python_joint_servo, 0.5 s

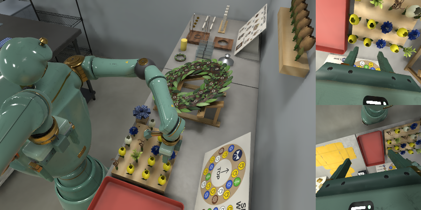R joints 134 42 -79 115 -100 138 -149, 308 -165 432, 0 0 -100, 0 100 0, 110. L joints 105 16 -102 72 136 -104 88, 541 81 179, -6 2 -100, -1 100 2, 56. Torso joints 351. Base. Camera 662 -338 971, -24 62 -75, 94 35 -1
right.servo_j([2.338, 0.730, -1.377, 2.013, -1.737, 2.406, -2.600])
right.gripper.move(0.110)
left.servo_j([1.830, 0.271, -1.780, 1.264, 2.365, -1.811, 1.537])
left.gripper.move(0.056)
torso.move(0.351)
base.move(0.000, 0.000, 0.000)

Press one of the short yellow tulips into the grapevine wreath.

left.servo_j([1.739, 0.257, -1.785, 1.233, 2.264, -1.734, 1.494])
left.gripper.move(0.054)
